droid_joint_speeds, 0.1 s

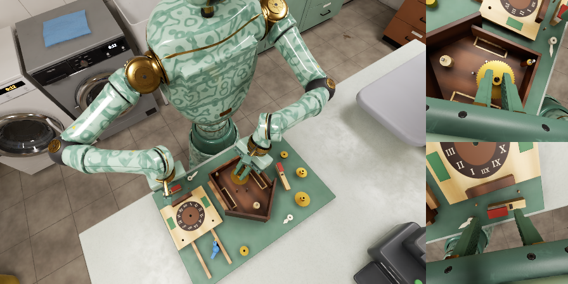R joints 39 75 -37 135 -142 119 17, 330 -327 83, -1 0 -100, -8 -100 0, 53. L joints 72 8 -70 99 -143 94 -25, 427 -118 114, 8 -50 -86, -99 -17 0, 15. Torso joints 336. Base. Camera 616 -284 808, -43 19 -88, 52 85 -7

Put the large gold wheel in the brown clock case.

[0.00, 0.00, 0.00, 0.00, 0.00, 0.00, 0.00, 0.52, -0.05, 0.02, -0.02, 0.01, -0.03, -0.04, 0.01, 1.00, 0.000, 0.000, 0.000, 0.00]
